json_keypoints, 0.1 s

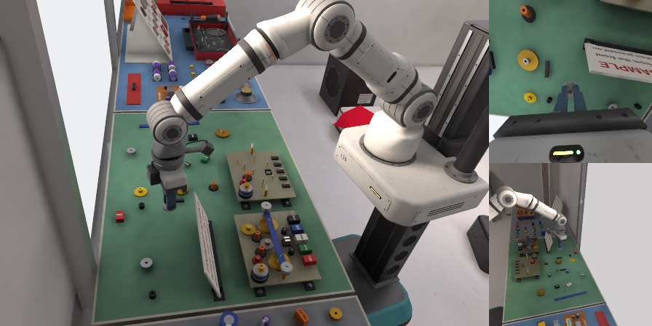R 709 15 65, 0 0 -100, -7 100 0, 10. Base. Camera 852 659 730, -35 -69 -63, -92 37 10
{"arm": {"points": [709.8, 15.0, 185.0, 710.3, -0.7, 65.1, 708.1, 29.7, 65.0]}, "base": [0.0, 0.0, 0.000]}

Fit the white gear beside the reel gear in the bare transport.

{"arm": {"points": [667.5, 2.5, 214.7, 667.4, -8.0, 94.8, 666.5, 12.1, 94.7]}}
